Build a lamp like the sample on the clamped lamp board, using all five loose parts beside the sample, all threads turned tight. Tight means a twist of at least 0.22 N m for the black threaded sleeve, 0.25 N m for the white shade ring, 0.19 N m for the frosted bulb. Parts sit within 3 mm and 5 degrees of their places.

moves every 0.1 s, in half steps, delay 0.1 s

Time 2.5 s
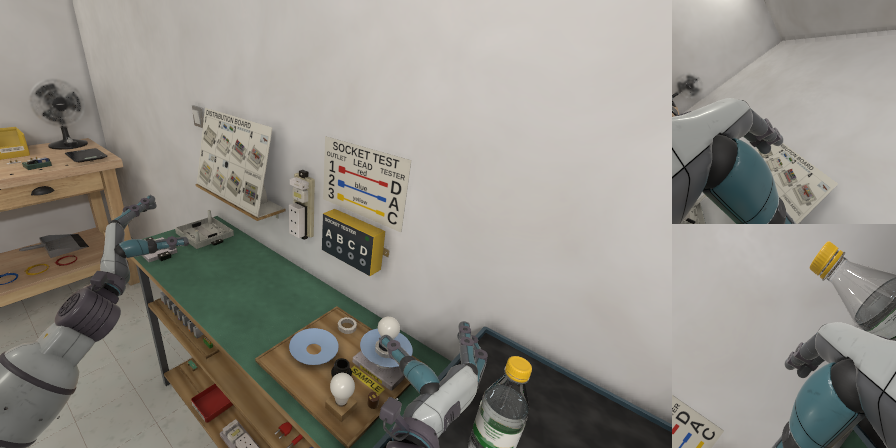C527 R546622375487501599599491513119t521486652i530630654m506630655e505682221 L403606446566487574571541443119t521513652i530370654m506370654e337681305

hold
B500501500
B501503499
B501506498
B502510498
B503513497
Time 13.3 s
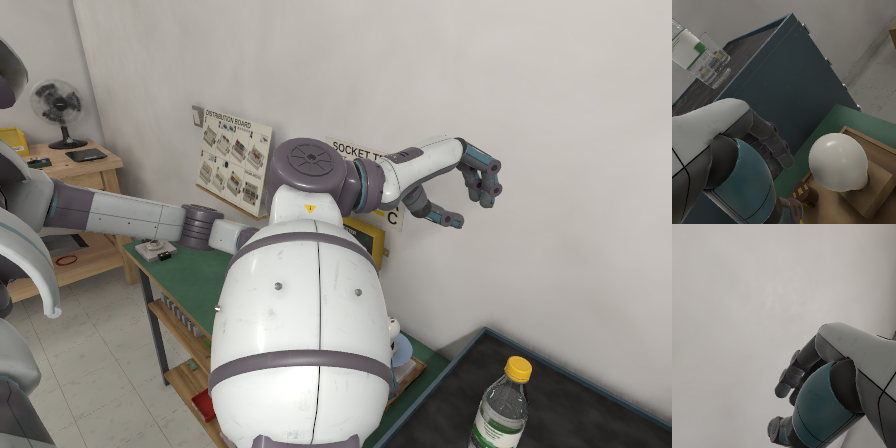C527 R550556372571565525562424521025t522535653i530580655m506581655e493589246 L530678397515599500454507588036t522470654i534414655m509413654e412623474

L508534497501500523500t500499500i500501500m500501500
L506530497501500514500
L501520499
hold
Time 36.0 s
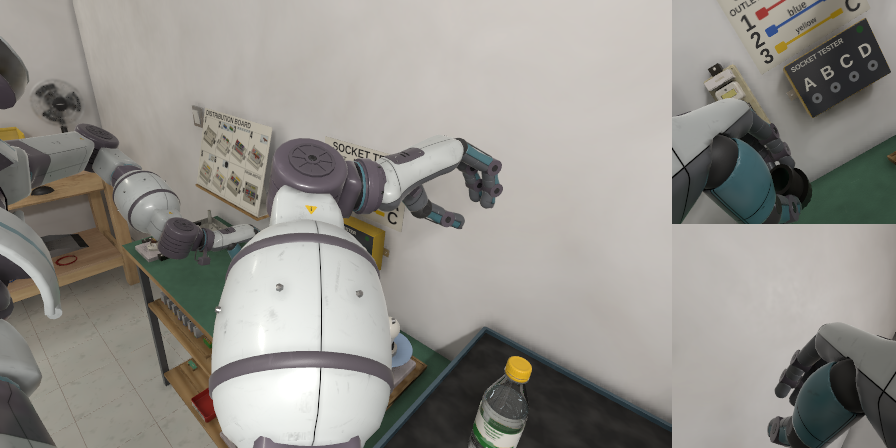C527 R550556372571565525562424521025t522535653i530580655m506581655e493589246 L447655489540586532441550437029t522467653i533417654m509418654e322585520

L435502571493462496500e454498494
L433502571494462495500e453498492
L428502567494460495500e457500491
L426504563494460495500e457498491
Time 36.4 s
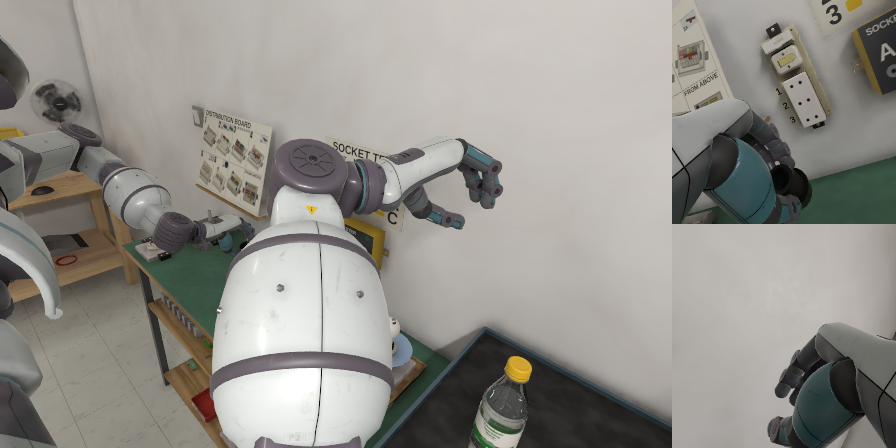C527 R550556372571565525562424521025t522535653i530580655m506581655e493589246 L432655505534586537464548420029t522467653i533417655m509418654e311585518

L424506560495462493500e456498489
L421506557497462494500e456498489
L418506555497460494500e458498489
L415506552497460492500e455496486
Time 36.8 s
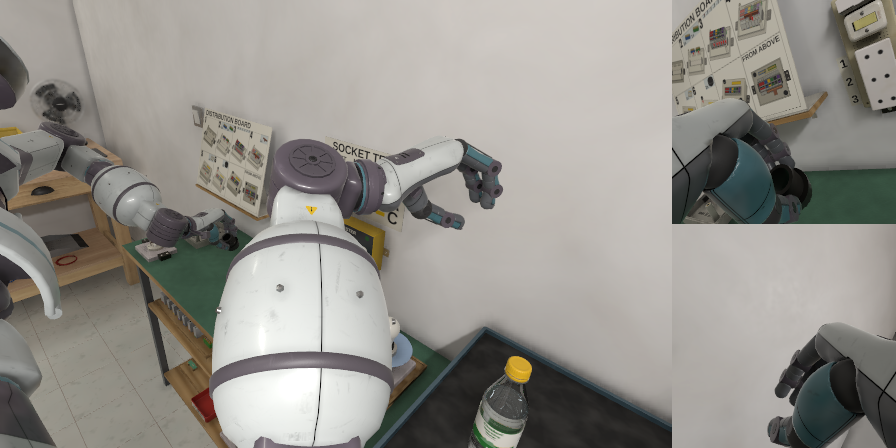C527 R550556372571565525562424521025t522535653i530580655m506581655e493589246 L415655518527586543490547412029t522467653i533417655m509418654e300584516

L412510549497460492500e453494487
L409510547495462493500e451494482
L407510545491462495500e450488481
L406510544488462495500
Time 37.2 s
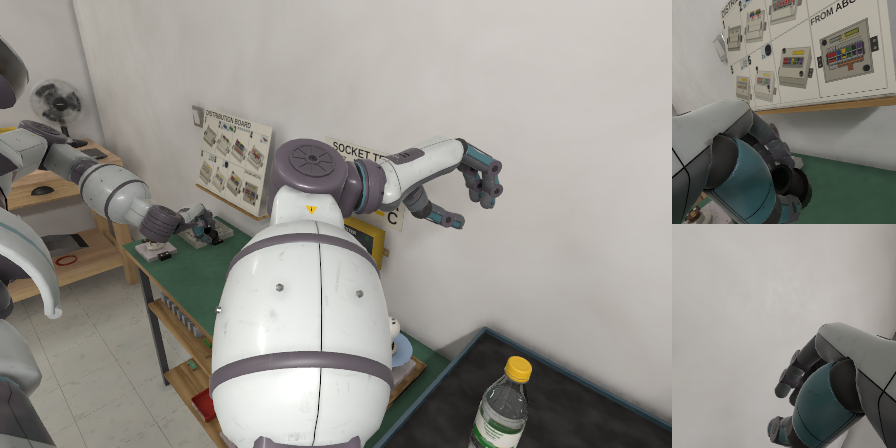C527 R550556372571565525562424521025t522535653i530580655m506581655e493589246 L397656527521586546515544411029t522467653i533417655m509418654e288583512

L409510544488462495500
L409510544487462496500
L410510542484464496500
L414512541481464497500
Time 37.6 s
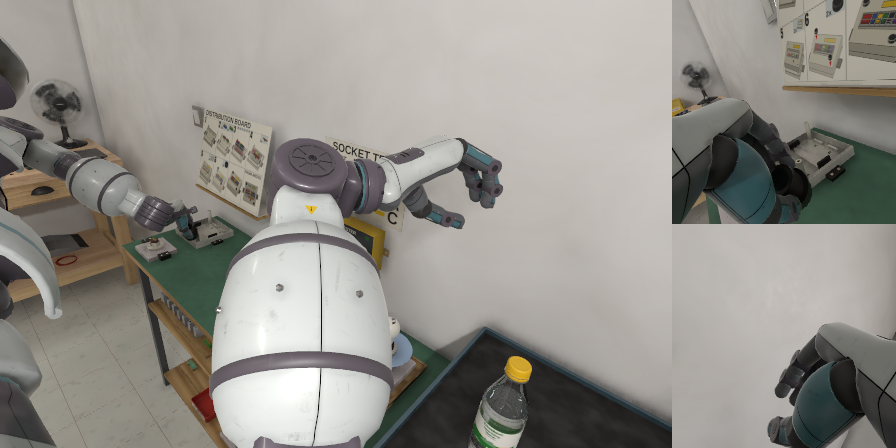C527 R550556372571565525562424521025t522535653i530580655m506581655e493589246 L374659537511590542544533417029t522467653i533417655m509418654e276579507

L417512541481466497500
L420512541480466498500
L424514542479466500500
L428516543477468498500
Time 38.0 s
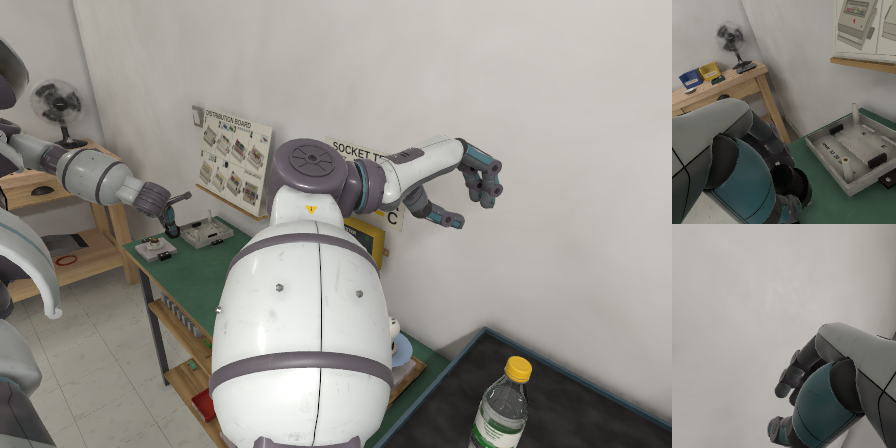C527 R550556372571565525562424521025t522535653i530580655m506581655e493589246 L356662545505595531565520427029t522467653i533417655m509418654e266575501

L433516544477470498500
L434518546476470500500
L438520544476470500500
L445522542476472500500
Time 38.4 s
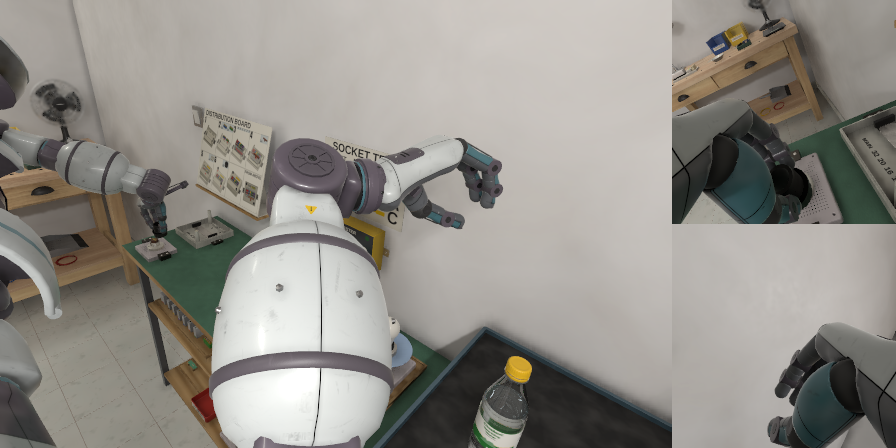C527 R550556372571565525562424521025t522535653i530580655m506581655e493589246 L341666554501599514581508441029t522467653i533417655m509418654e262573498

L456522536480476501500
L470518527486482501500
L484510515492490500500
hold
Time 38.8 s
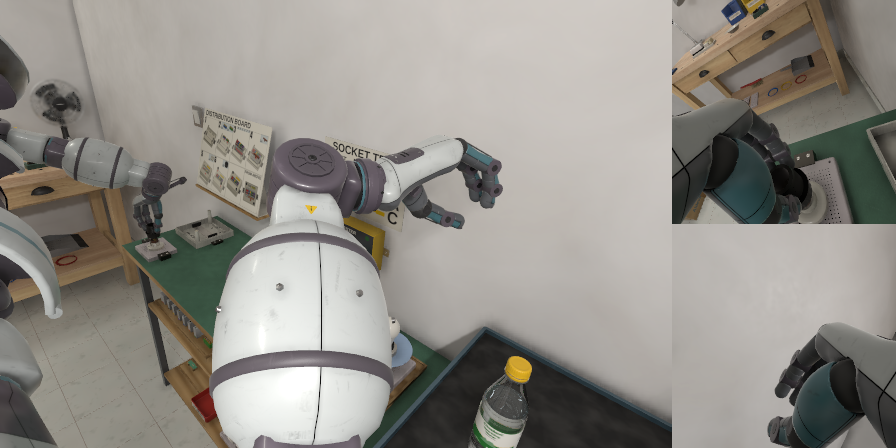C527 R550556372571565525562424521025t522535653i530580655m506581655e493589246 L333671560500600500589500455029t522467653i533417655m509418654e263573499

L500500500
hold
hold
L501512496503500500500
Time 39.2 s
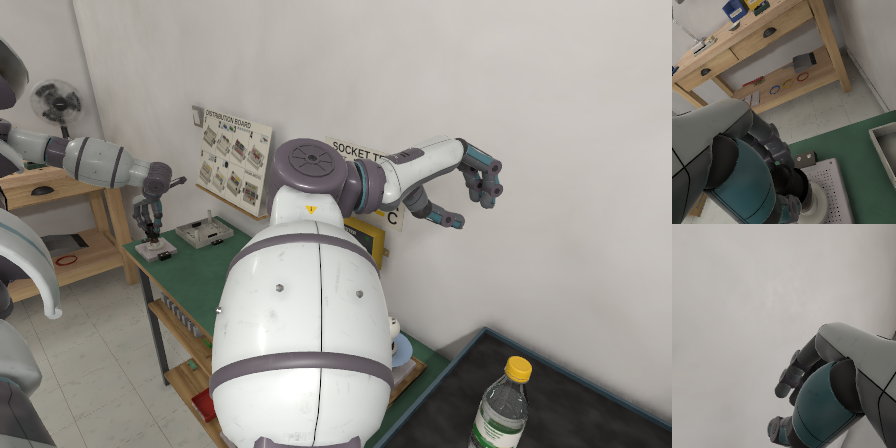C527 R550556371571565525562424521025t522535653i530580655m506581655e493589246 L333671560500600500589500455029t522467653i533417655m509418654e263574499

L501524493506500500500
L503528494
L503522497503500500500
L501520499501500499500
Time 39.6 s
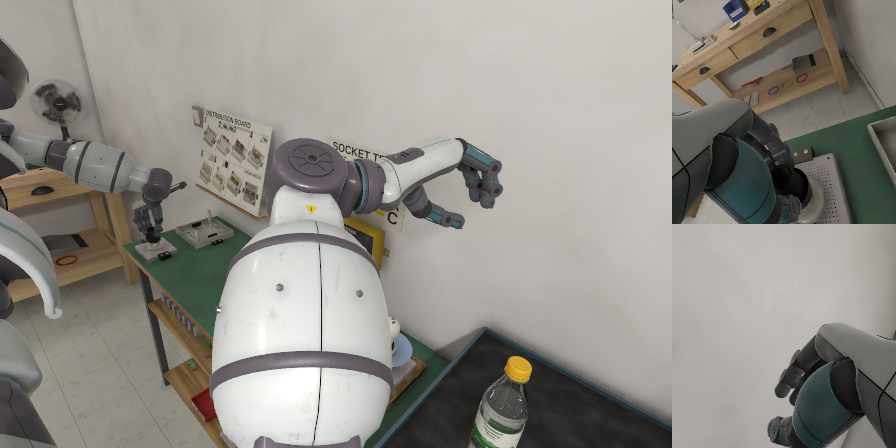C527 R550556372571565525562424521025t522535653i530580655m506581655e493589246 L333675559500600502589501455029t522467653i533417655m509418654e264574499

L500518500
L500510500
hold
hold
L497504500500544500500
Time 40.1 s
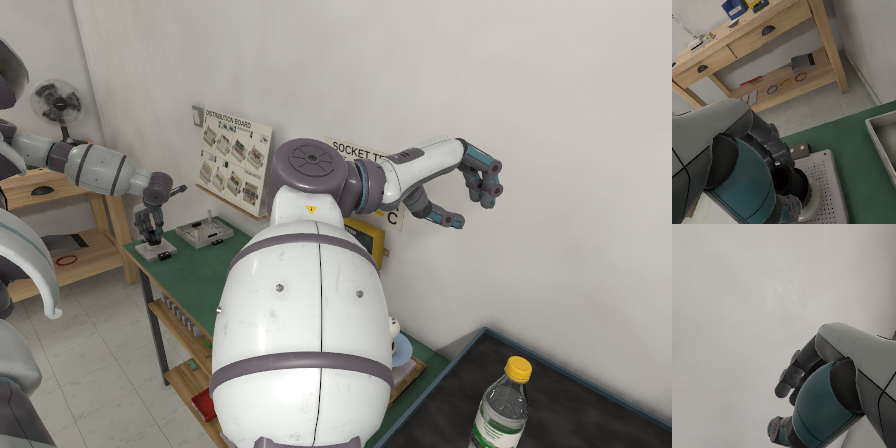C527 R550556371571565525562424521025t522535653i530580655m506581655e493589246 L333678559501600503589501455029t522467653i533417654m509418654e265575500

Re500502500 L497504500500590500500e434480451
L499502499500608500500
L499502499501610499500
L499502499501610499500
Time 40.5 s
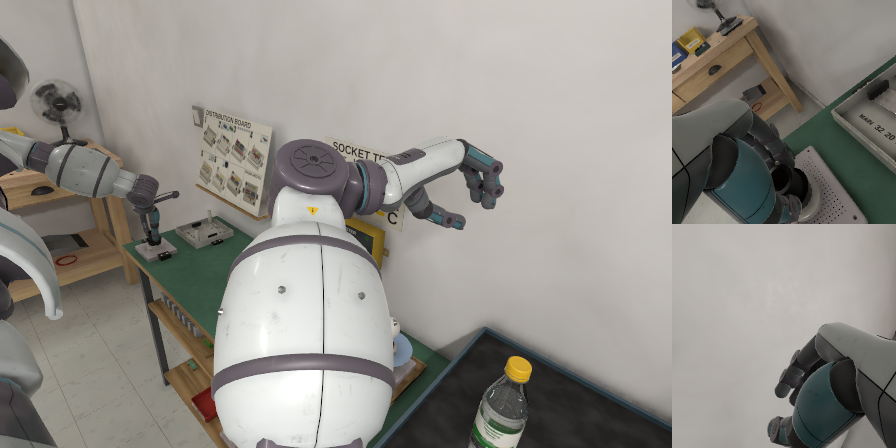C527 R550556371571565525562424521025t522535653i530580655m506581655e493589246 L333678559501600502556501417029t522467653i533417655m509418654e254572492

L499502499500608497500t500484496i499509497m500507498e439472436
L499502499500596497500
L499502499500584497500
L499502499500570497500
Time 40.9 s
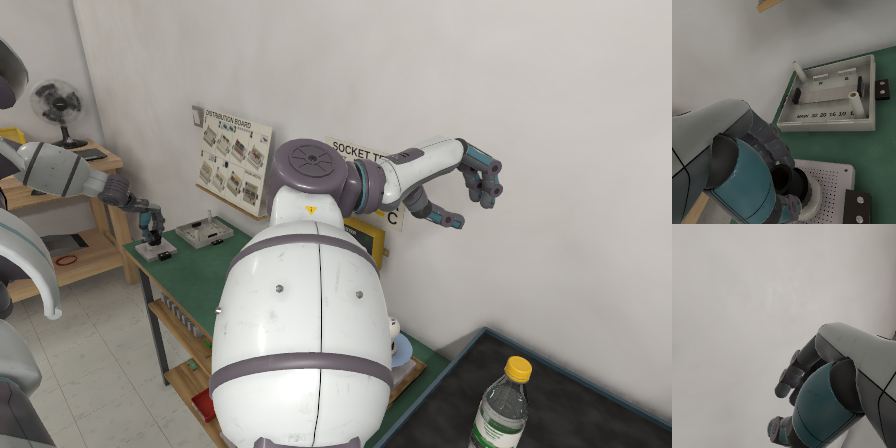C527 R550556371571565525562424521025t522535653i530580655m506581655e493589246 L333678559501600500482500402029t521467653i534417654m509417654e243565480

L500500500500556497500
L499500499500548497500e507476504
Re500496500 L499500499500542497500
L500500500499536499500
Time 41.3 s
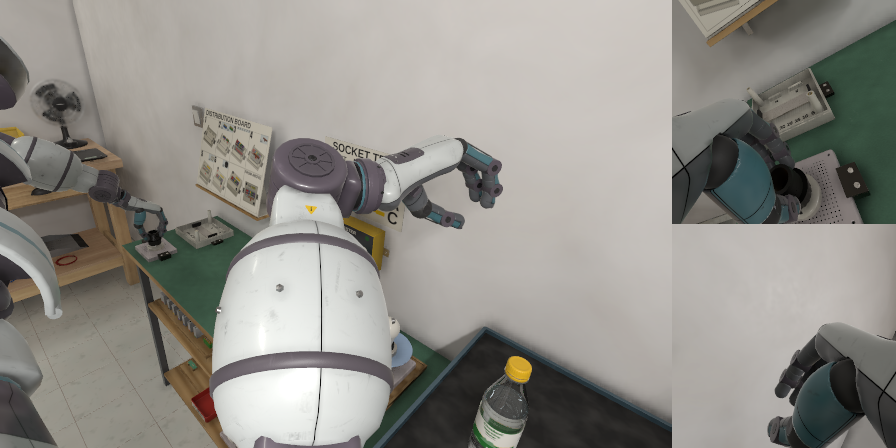C527 R550556372571565525562424521025t522535653i530580655m506581655e493589247 L333678559501600499441500419029t521467653i534417654m509417654e242560479

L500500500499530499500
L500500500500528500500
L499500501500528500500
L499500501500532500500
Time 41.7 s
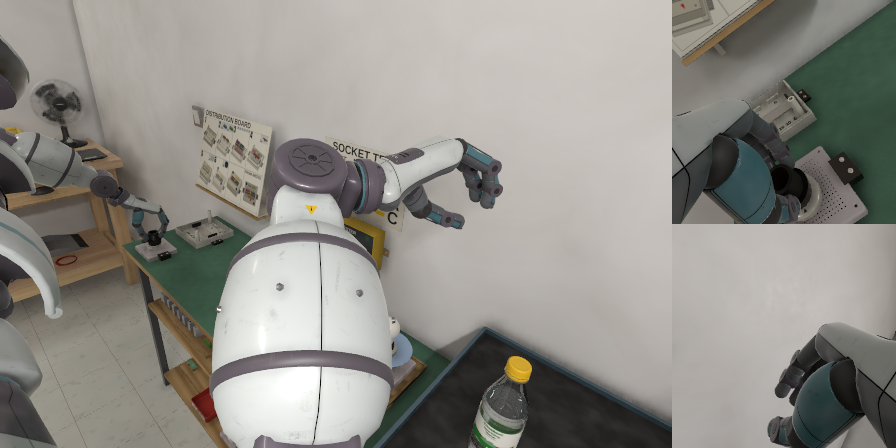C527 R550556372571565525562424521025t522535653i530580655m506581655e493589246 L333678559501600499424500435029t521467653i534417654m509417654e245556482

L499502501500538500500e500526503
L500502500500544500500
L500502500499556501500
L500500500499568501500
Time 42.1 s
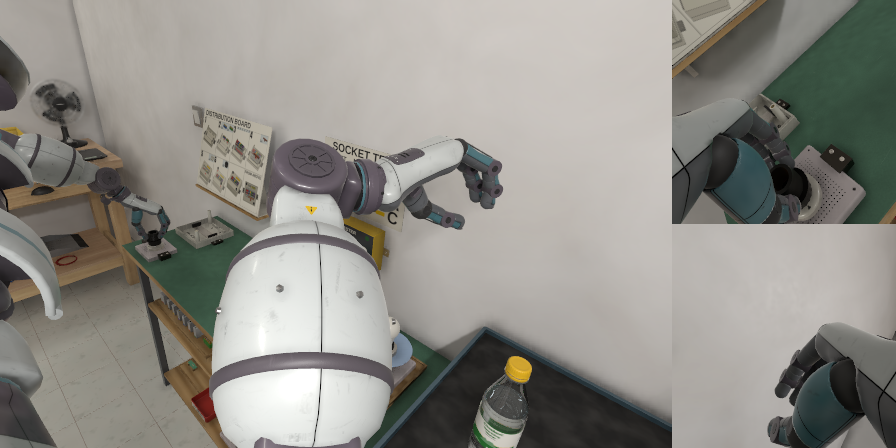C527 R550556371571566525562424521025t522535653i530580655m506581655e493589246 L333678559501600499409500458029t521467653i534417654m509417654e245562482

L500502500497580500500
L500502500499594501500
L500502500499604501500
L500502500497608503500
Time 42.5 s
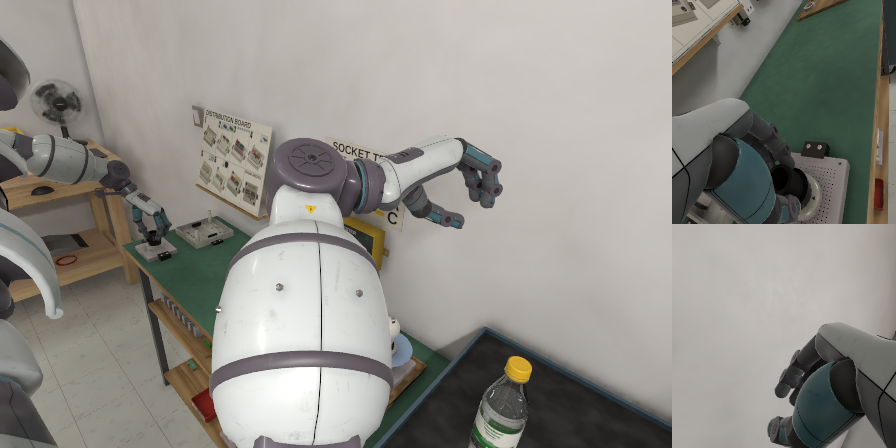C527 R550556372571565525562424521025t522535653i530580655m506581655e493589246 L333678559500600498401500516029t521467653i534417654m509417654e251569489

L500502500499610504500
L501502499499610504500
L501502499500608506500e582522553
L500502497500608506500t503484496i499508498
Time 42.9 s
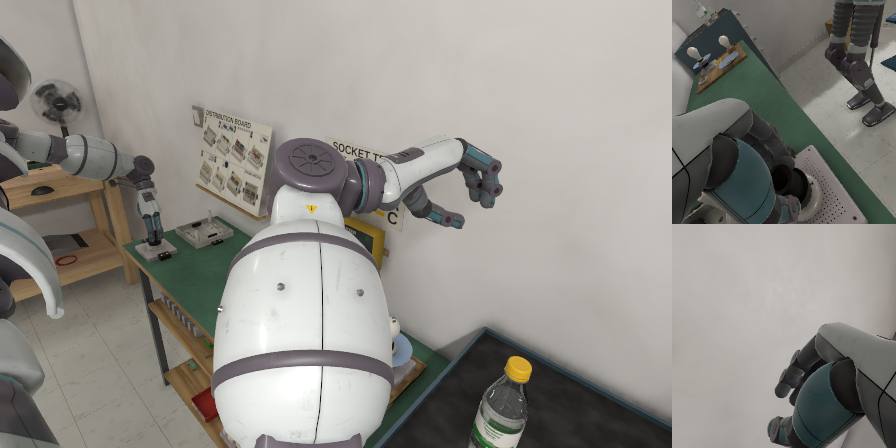C527 R550556372571566525562424521025t522535653i530580655m506581655e493589247 L333678560500600499443501582029t521467653i534418654m509417654e267576502

L499502499500614506500t502489498i499504499m500504499
L499502499500612506500t500498500i500501500m500501500
L499502499502594507500t499500500i500499500m500499500
L500502500502560507500t499500500i500499500m500498500
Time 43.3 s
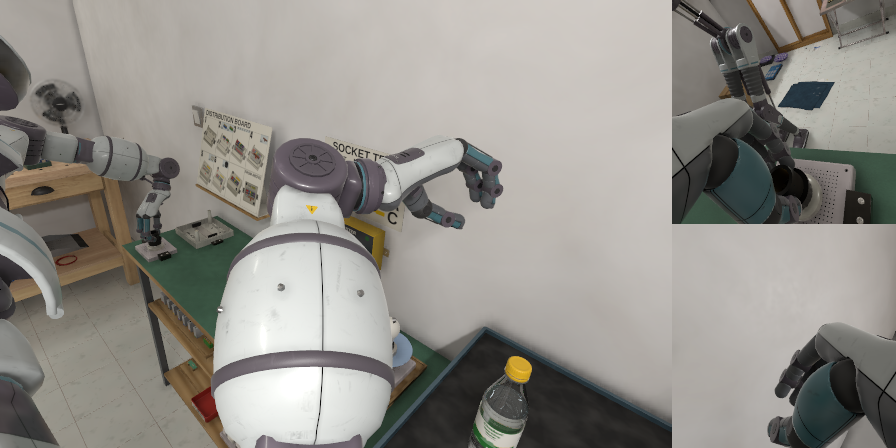C527 R550556372571566525562424521025t522535653i530580655m506581655e493589247 L333678559499600500519500598031t522469653i533418654m509418654e279579508

L500502500502530504500i500498500m500498500
Lt499500499m500498500
Lt499503499i500496500m500496500
Lt499505499i500495500m500494500
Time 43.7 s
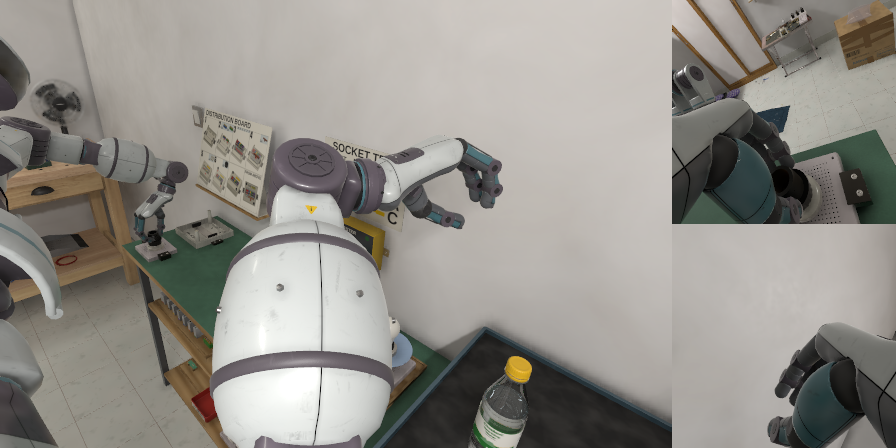C527 R550556372571565525562424521025t522535653i530580655m506581655e493589246 L333678559498600501547500588034t522471653i534416654m509416654e281579509

Lt499505500i500495500m500493500
L499500501t500502500
L499500501500484500500m500499500
L499500501500442500500
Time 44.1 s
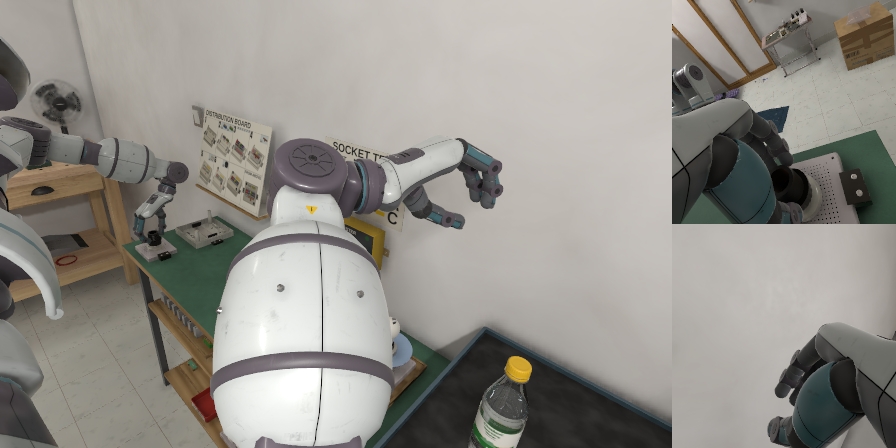C527 R550556372571565525562424521025t522535653i530580655m506581655e493589246 L333678559497600501547500588045t521475653i534411654m509410654e281579509

L499502501500406500500i500499501
L497500500500392497500t500500501
L497498500501390496500
L496498499501388496500
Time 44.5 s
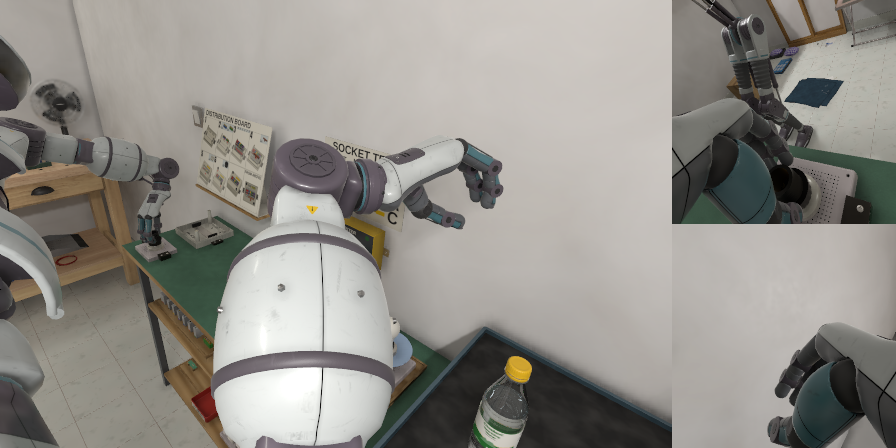C527 R550556372571566525562424521025t522535653i530580655m506581655e493589246 L333679559496600500490500600045t521475653i534409655m509409654e277579507

L497498500500388497500
L497498500501390496500
L500498500503390494500
L499498499504388496500e416462435
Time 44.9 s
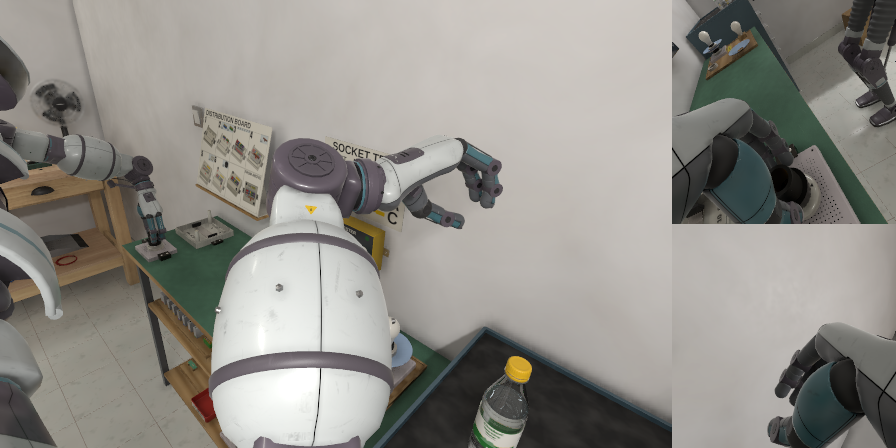C527 R550556372571565525562424521025t522535653i530580655m506581655e493589246 L333679559497600498421499561045t521475654i534409655m509409654e262574498

L497498497503394497500
L499498499503406494500
L499500499504420496500
L500498500503434497500
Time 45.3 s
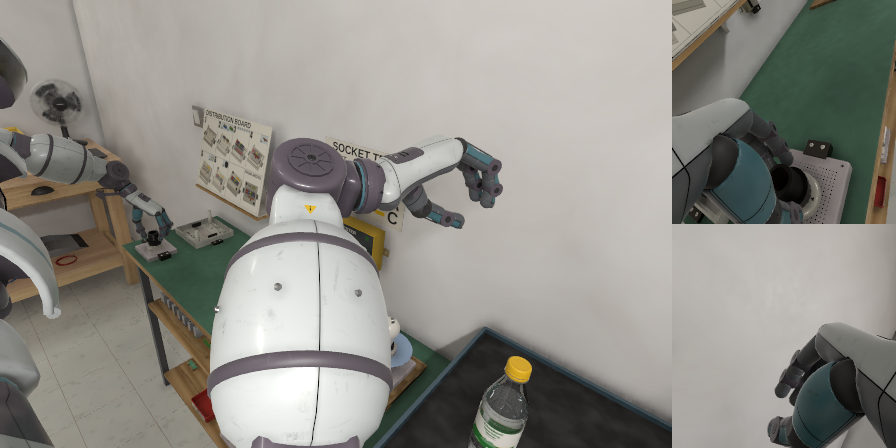C527 R550556371571565525562424521025t522535653i530580655m506581655e493588246 L333679559499600498401498489045t521475654i534409655m509410654e248566486

L501498499503444497500e486468482
L501498499504454498500
L501498499503464500500
L503498497501470499500
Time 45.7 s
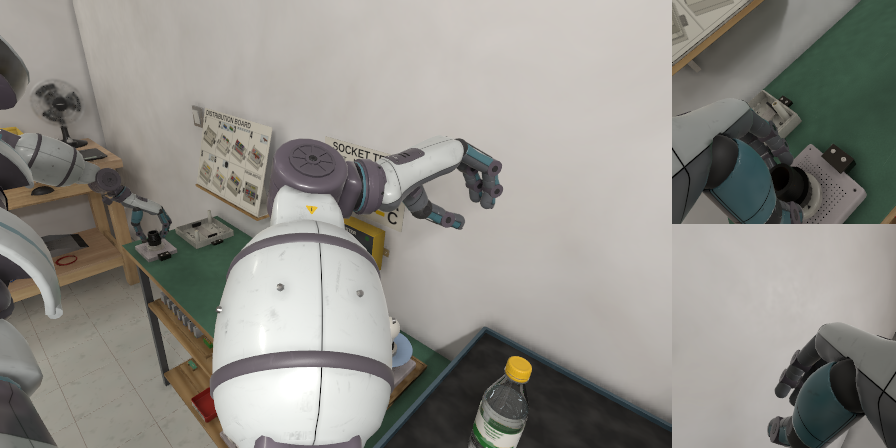C527 R550556372571566525562424521025t522535653i530580655m506581655e493589246 L332678560500600499415499448045t521475654i534409655m509410654e245559482

L503500497501474499500
L503500497501474499500e497496497
L501500499500472500500
L500498500500468500500
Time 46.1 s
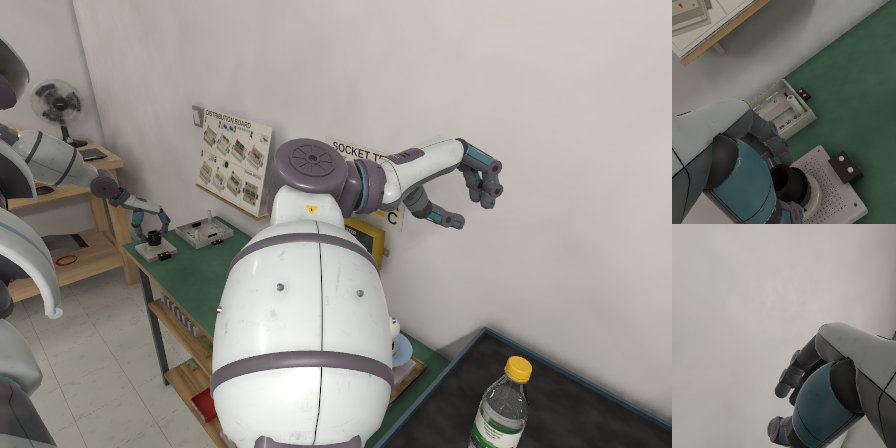C527 R550556372571566525562424521025t522535653i530580655m506581655e493588246 L333679559500600499428500431045t521475654i534409655m509410654e246554483

L499504499500462500500
L501500501501456501500
L501500501501446501500
L500498500501432501500
